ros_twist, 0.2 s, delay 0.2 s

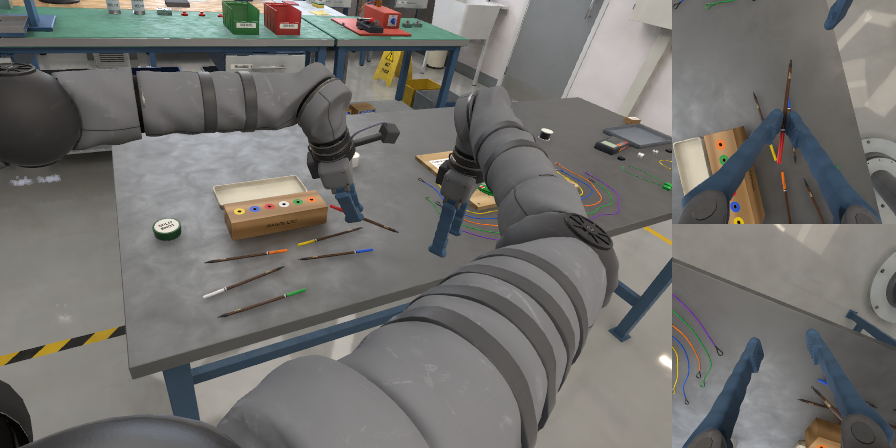R 690 -431 76, 8 -4 -100, -91 40 -9, 60. L 661 -248 112, 31 -28 -91, -94 -22 -26, 4. Camera 36 -289 540, 80 9 -59, 19 -98 11

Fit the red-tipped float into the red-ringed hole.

right_twist: {linear: {x: 0.001, y: 0.001, z: 0.000}, angular: {x: 0.00, y: 0.00, z: 0.00}}
right_gripper: {position: 0.060}
left_twist: {linear: {x: 0.030, y: 0.090, z: 0.060}, angular: {x: 0.52, y: -0.13, z: -0.51}}
left_gripper: {position: 0.000}
